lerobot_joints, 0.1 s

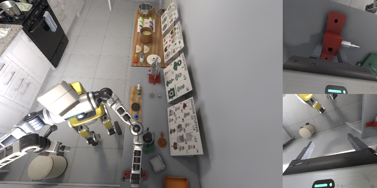R joints 121 40 -75 124 -50 103 -58, 261 -119 380, 0 0 -100, 50 87 0, 110. L joints 79 25 -98 52 89 -74 92, 576 214 36, 0 0 -100, -90 44 0, 44. Torso joints 469. Base. Camera 510 249 1161, -43 22 -88, 41 91 3
{"right_j1.pos": 120.9, "right_j2.pos": 39.9, "right_j3.pos": -75.2, "right_j4.pos": 123.8, "right_j5.pos": -50.0, "right_j6.pos": 102.9, "right_j7.pos": -58.2, "right_grip.pos": 100, "left_j1.pos": 78.5, "left_j2.pos": 24.6, "left_j3.pos": -97.5, "left_j4.pos": 52.3, "left_j5.pos": 89.2, "left_j6.pos": -74.0, "left_j7.pos": 92.2, "left_grip.pos": 40, "t1.pos": 469.3, "forward.pos": 0.0, "left.pos": 0.0, "turn_left.pos": 0.0}

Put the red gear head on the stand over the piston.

{"right_j1.pos": 121.0, "right_j2.pos": 40.0, "right_j3.pos": -75.2, "right_j4.pos": 124.0, "right_j5.pos": -50.0, "right_j6.pos": 102.8, "right_j7.pos": -58.0, "right_grip.pos": 100, "left_j1.pos": 83.8, "left_j2.pos": 28.7, "left_j3.pos": -98.8, "left_j4.pos": 60.9, "left_j5.pos": 91.0, "left_j6.pos": -76.7, "left_j7.pos": 96.3, "left_grip.pos": 31, "t1.pos": 470.1, "forward.pos": -0.1, "left.pos": 0.0, "turn_left.pos": 0.0}
